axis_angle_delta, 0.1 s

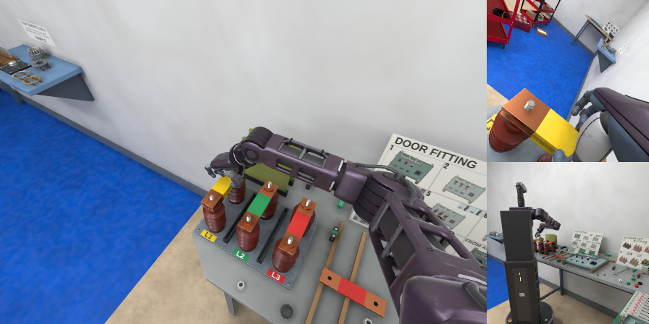R 534 -17 168, -6 2 -100, 64 77 -2, 33, tips 12 8 92, 13 71 92, 5 36 61, -8 34 54, -18 32 48. Base. Head -9 49. Camera 129 -14 714, 65 -10 -75, -15 -99 0

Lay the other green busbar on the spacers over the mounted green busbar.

position: 0.0 -0.1 3.6; rotation: -0.42 -0.91 0.02 1.9; gripper: 3.3; thumb: 0.0 0.0 0.0; index: 0.0 0.0 0.0; middle: 0.0 0.0 0.0; ring: 0.0 0.0 0.1; little: 0.1 0.0 0.0
